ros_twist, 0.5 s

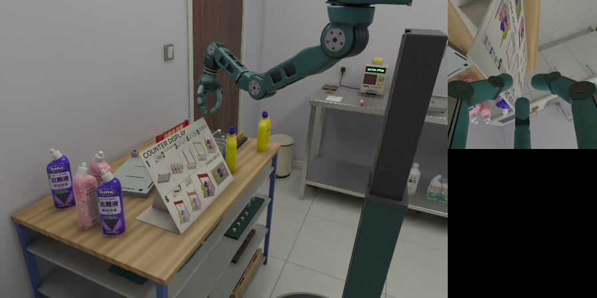R 569 -82 310, -25 57 -78, -67 48 57, 26, tips 0 -22 153, 18 11 152, -18 11 152. Base. Camera -42 1054 718, 39 -83 -41, -90 -43 2

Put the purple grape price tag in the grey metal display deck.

twist: {linear: {x: 0.065, y: 0.174, z: 0.008}, angular: {x: 0.12, y: -0.31, z: 0.65}}
gripper: {position: 0.026}
thumb: {thumb_x: 0.000, thumb_y: 0.000, thumb_z: 0.000}
index: {index_x: 0.000, index_y: 0.000, index_z: 0.000}
middle: {middle_x: 0.000, middle_y: 0.000, middle_z: 0.000}
cmd_vel: {linear: {x: 0.000, y: 0.000}, angular: {z: 0.000}}
